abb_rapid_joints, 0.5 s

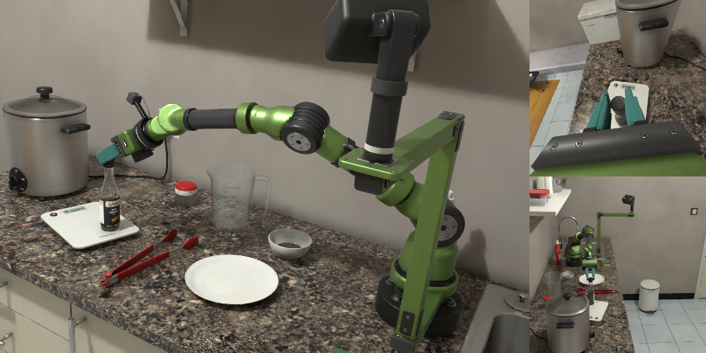R joints -32 56 -42 57 -123 -25 -13, 727 147 208, 83 7 -55, 8 -100 -1, 27. Camera -173 999 625, 46 -82 -35, -86 -51 8
MoveAbsJ [-32.5,56.1,-41.6,57.1,-122.5,-24.9,-13.0], vmax, fine, tool0;
g_MoveTo 26.7;

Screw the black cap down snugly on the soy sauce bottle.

MoveAbsJ [-40.5,68.9,-65.0,47.6,-128.4,-39.1,29.7], vmax, fine, tool0;
g_MoveTo 0.0;
